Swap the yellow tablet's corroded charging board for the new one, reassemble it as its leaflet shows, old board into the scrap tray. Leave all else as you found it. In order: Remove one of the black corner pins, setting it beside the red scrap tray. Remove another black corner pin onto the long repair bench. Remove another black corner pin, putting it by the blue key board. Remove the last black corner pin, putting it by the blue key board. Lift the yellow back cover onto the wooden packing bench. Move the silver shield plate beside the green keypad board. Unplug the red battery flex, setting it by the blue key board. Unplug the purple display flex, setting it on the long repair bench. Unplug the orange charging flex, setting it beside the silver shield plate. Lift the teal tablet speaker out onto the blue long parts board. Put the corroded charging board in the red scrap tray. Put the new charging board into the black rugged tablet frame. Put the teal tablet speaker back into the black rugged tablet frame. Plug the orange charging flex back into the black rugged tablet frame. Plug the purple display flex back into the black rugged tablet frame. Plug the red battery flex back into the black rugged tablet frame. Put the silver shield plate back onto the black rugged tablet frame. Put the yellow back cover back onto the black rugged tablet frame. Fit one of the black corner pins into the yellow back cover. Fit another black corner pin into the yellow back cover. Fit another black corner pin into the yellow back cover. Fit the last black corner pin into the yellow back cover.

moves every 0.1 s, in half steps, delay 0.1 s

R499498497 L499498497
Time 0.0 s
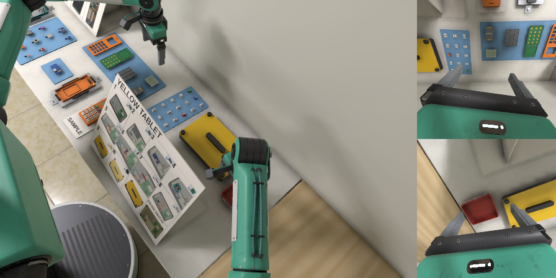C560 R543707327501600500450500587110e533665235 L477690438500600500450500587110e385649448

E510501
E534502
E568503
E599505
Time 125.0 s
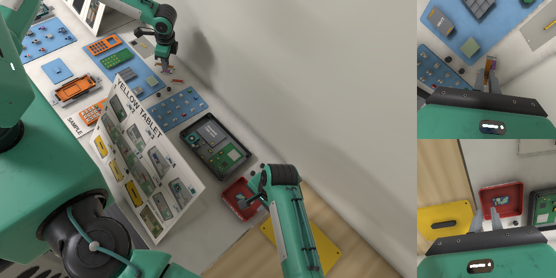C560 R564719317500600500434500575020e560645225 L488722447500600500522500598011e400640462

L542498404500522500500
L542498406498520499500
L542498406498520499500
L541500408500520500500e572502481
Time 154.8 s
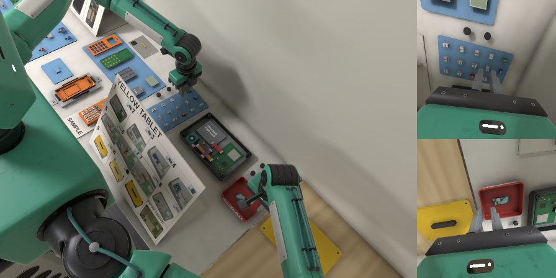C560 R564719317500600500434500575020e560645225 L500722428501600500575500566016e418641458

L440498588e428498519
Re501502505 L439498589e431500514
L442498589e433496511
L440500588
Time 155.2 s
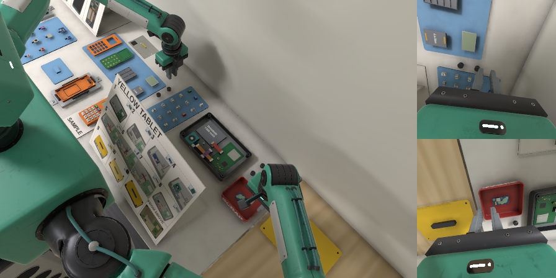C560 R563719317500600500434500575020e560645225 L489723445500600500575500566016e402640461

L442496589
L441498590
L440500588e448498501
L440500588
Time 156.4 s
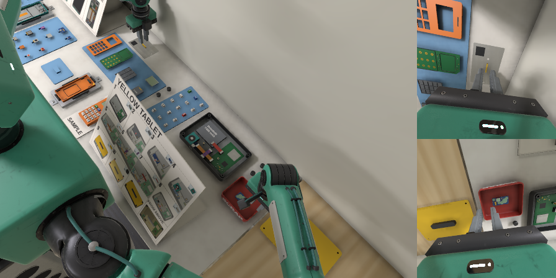C560 R563719317500600500434500575020e560645225 L460731490500600500575500566016e377644462

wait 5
L499498497
hold
hold
hold
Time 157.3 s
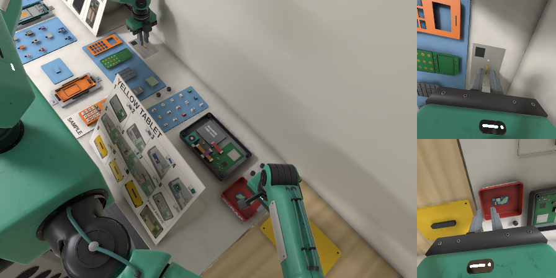C560 R563719317500600500434500575020e560645225 L460731490500600500575500567016e377644462

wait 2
L501510498
L501522498
L498522499
L498514499
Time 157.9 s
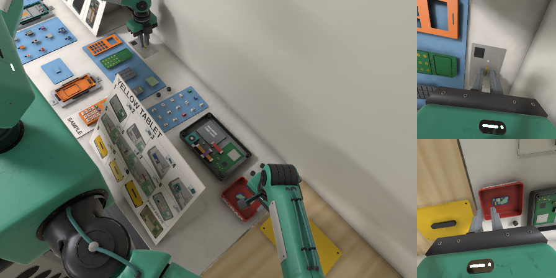C560 R563719317500600500434500575020e560645225 L460735490500600500575500567016e379646462

hold
L499500497
L498498499500500500484
hold
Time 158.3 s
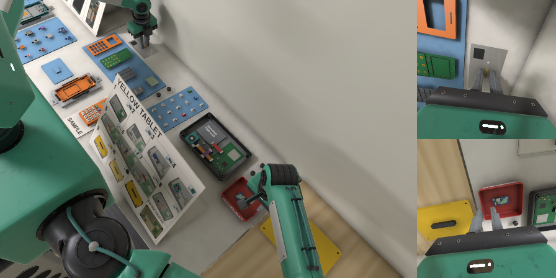C560 R563719317500600500434500575020e560645225 L460736490500600500575500567006e379646462

hold
hold
L499498497
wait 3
R513500489500500500540 L498482499
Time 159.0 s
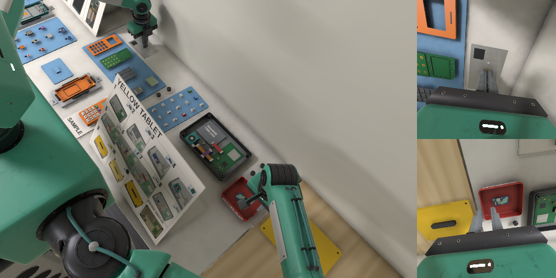C560 R563719317500600500434500575020e560645225 L460736490500600500575500567002e379646462

R531502479500500500540 L499462497
R549504469500500500540 L508442484
R566504460500500500540 L517434468
R577506453500500500540 L531450444e518478501
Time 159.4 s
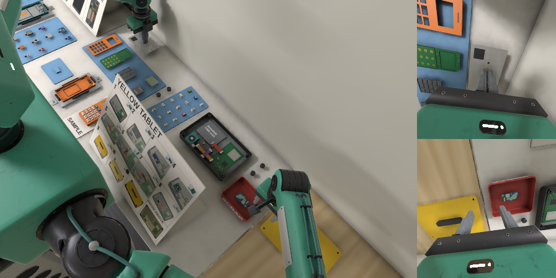C560 R574720311499600500434500575083e558645221 L462725487500600500575500567002e377643462

R584508450500500500525 L543474421e531482502
R588508448e491496483 L549490411
R585508448e495496492 L550496409
R575512454e500500500 L549498411
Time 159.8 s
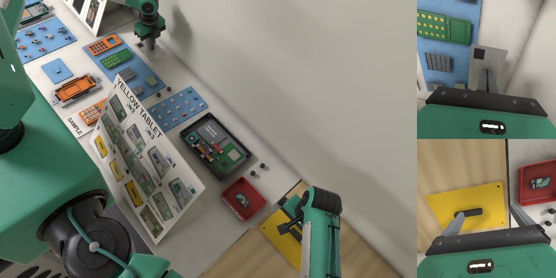C560 R592722300499600500434499575108e556645217 L473722469500600500575500567002e384639462

R563520461499500497500 L550500409
R538526476 L549498411
R512530491 L549498411
R501520498 L549498411
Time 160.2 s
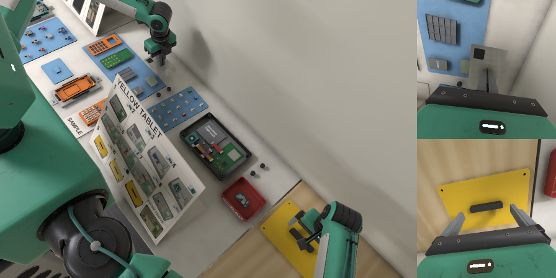C560 R602728294499600500434500575108e556646217 L484722450500600500575500567002e396640462

L550500409e573502491
Re501500503 L549498411e575498487
L549498411e578498484
Re505494508 L549498411
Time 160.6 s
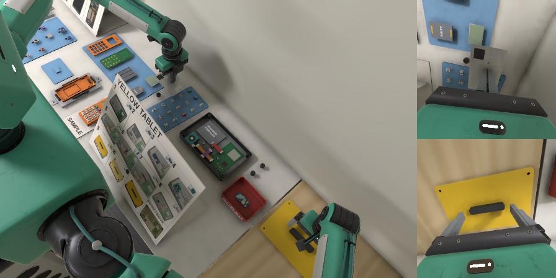C560 R602729294500600500434500575108e556647217 L495722430500600500575500567002e412639459

L548500410
L549496411
L549500411
L549498411
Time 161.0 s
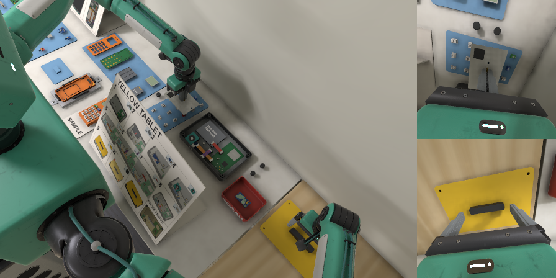C560 R602729294500600500434500575108e556646217 L506722410499600500575500567002e429640453

L549498411
L549498411e579504454
L548498412
L548498410
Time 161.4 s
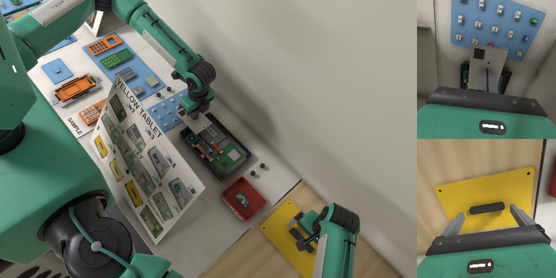C560 R602729294500600500434500575108e556647217 L518722391500600501575500567002e446642444

L547498411
L543502421e566508444
L537508431
L522522455
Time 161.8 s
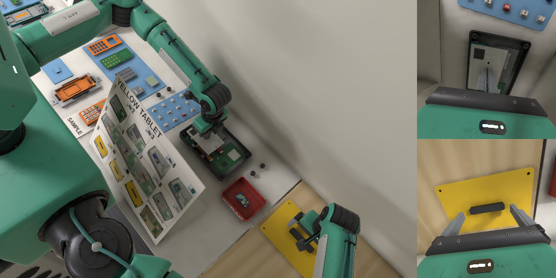C560 R602729294500600500434500575108e556646217 L528724372499600501575500566002e460644431

L507530481
L499520497
hold
hold
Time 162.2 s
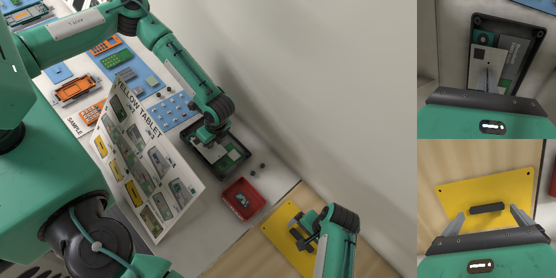C560 R602729294500600500434500575108e556646217 L529728371500600500575500567002e462647429

hold
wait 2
L496498502
hold
hold
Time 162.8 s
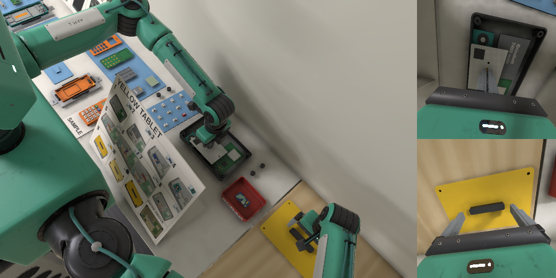C560 R602729294500600500434500575108e556646217 L529728371500600500575500567002e462647430

hold
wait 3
R497512501 L497508501
R497526501 L497516501
R497524501 L497516501
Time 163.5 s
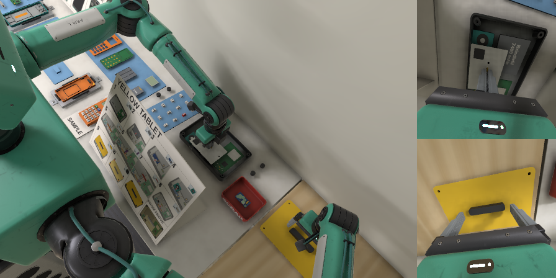C560 R602732294500600500434500575108e557647218 L529730371500600500575500566002e462648429

R497514501 L497510501
L497506501
L498506499
R497498501
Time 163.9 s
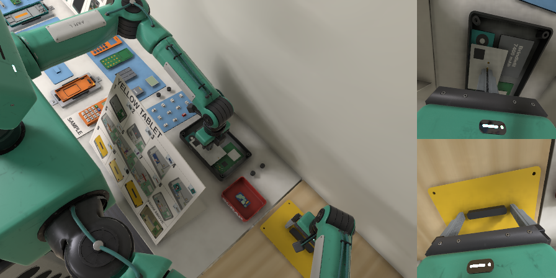C560 R602734294500600500434500575108e557648219 L529732371500600500575500566002e462650429

hold
R497498501500498500460 L497498501
R497498501500498500460
R498496499500500500460
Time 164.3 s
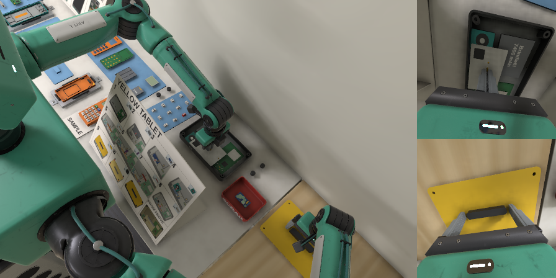C560 R602734294500600500433500574089e557648219 L529732371500600500575500566002e462650429

R498496499500502500490
R497496501500500500490
R497498501500500500490
hold
hold
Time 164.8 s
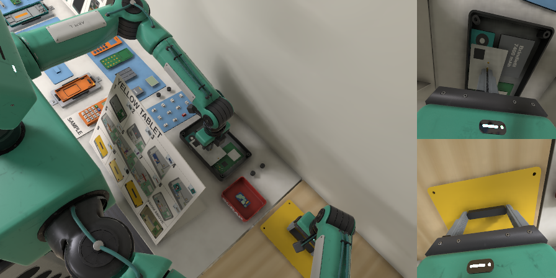C560 R602734294500600500434500575089e557648219 L529732371500600500575500567002e462650429

hold
hold
R497478501 L497498501498500499514
R495456504 L497496501
R483438520 L496480500
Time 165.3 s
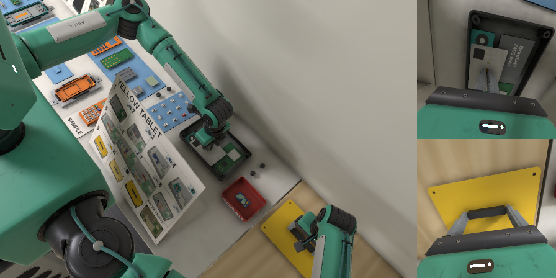C560 R601729295500600500434500575089e556647218 L529732371500600500575500566016e461650430

R469432540 L495464501500498500500
R451452562 L490456513500492500500e491472511
R438478579 L483460525500484500516e485472517
R430492589 L475472538500474500500e475480527
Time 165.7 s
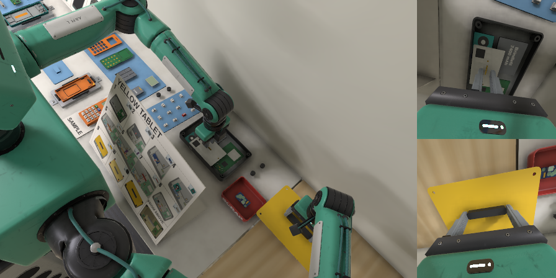C560 R593721307500600500434500575089e559645222 L527724374500600500570500571032e459644432

R430496589e528500561 L470488545500466500500
R429496586e528496566 L468496549500464500500
R429496586 L466498549500464500500
R431496587 L465498551500462500500
